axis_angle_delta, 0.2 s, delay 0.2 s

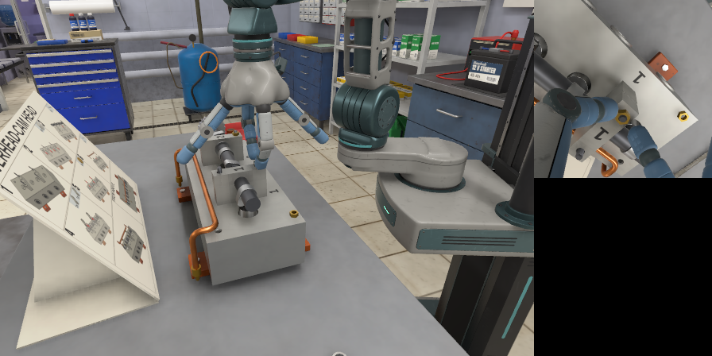R 449 213 180, 0 1 -100, -37 93 1, 21, tips 0 -20 158, 124 0 138, 0 20 158, -124 0 138. Base. Camera 386 738 413, 8 -88 -47, -100 -8 -3

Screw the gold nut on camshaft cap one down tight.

position: 0.0 0.0 -0.2; rotation: 0.00 -0.01 1.00 55.9; gripper: 1.4; thumb: 0.0 0.5 0.0; index: 0.0 0.0 0.0; middle: 0.0 -0.6 0.0; ring: 0.0 0.0 0.1
base: 0.0 0.0 0.0
